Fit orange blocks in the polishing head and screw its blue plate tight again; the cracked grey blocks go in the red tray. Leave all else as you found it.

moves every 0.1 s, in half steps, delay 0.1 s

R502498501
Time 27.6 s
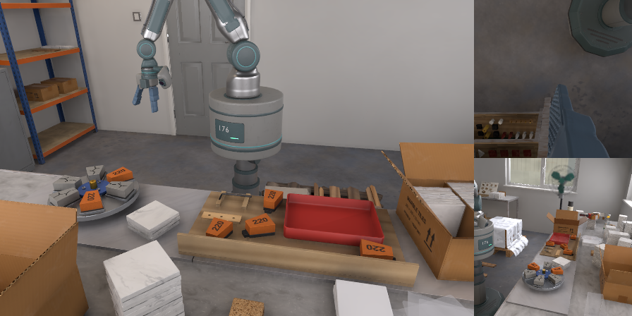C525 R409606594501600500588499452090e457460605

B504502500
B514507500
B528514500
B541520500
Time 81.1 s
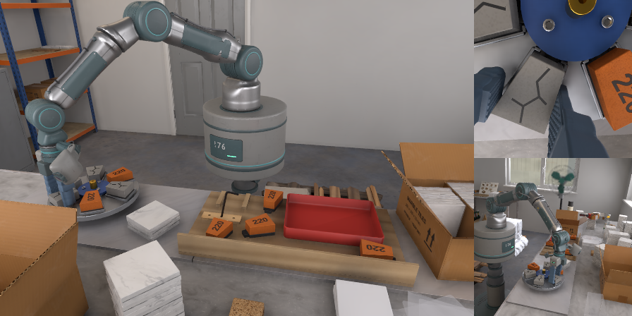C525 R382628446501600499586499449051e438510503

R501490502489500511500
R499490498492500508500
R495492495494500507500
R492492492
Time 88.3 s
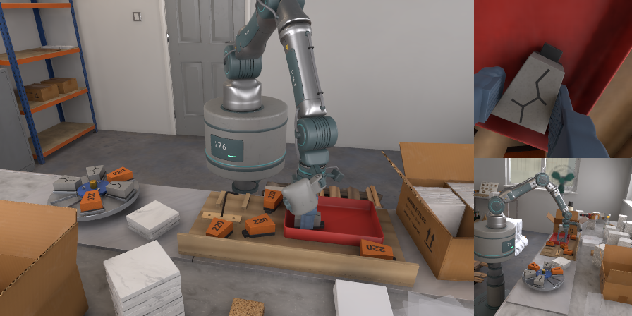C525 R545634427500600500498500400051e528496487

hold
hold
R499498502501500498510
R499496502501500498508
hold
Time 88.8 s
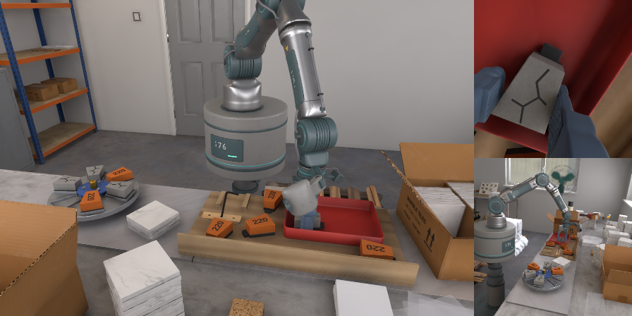C525 R545634427500600500498500400051e528496487

R499494502
R499480502
R498460499
R496436499500498500500
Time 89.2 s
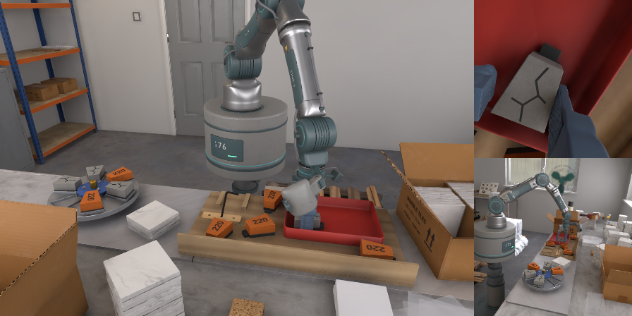C525 R545632427500600500498500400059e527494489

R491424502500492500500
R482444506500464500500
R473474507499432502517
R467496506499412502500
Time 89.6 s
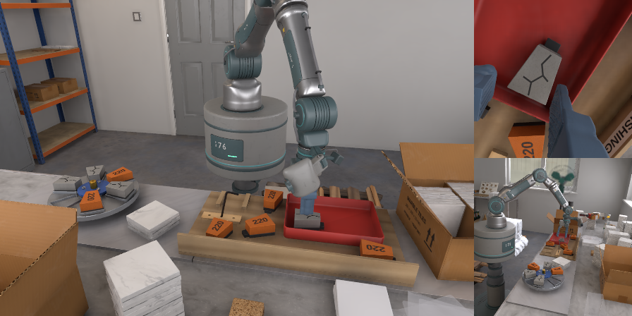C525 R543620428500600500514500401059e525488493

R467498506500408500500
R467496508500410500500
R469496508500410500500
R469498508500410500500
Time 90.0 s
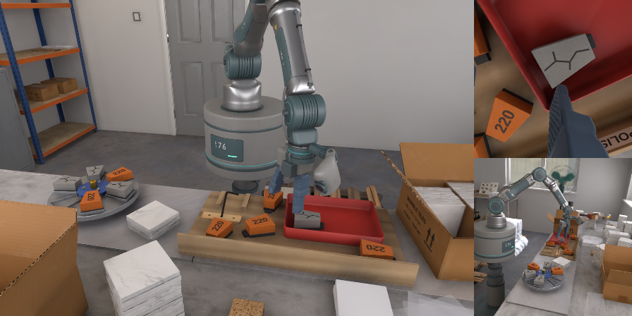C525 R536620428500600500570500428076e521486493

R469498508500408500500
R467498506499408502500
R467496508499410502500
R469498508500410500500
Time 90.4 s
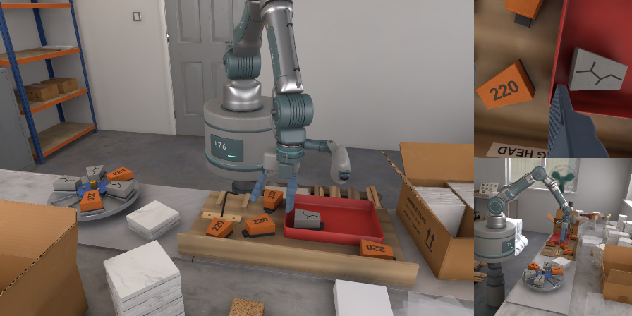C525 R530620429500600500599500484076e518485493

R469498506500416500500
R472510505500440500500
R480520507500468500500
R488518505502488501500
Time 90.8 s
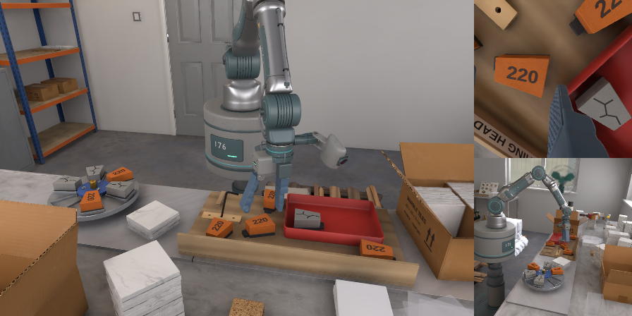C525 R524622430500600500594500533076e515485492

hold
hold
hold
R497514505
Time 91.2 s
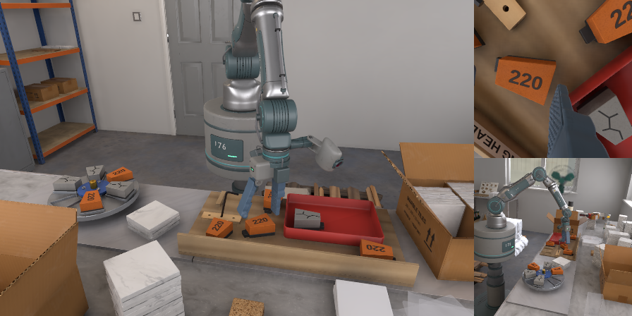C525 R523624430500600500593500536076e515486492

R493532504
R493540504
R496534501
R497528503
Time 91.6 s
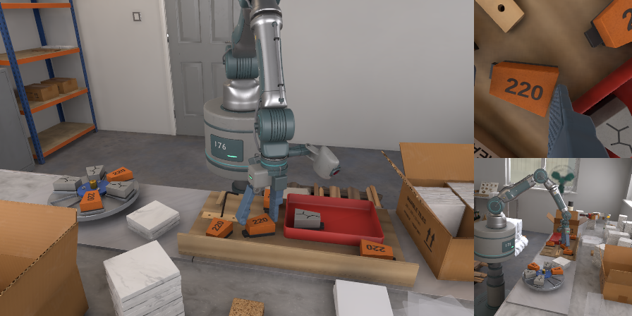C525 R522631431500600501593500536076e515490489

R498522501
R498512501
hold
hold
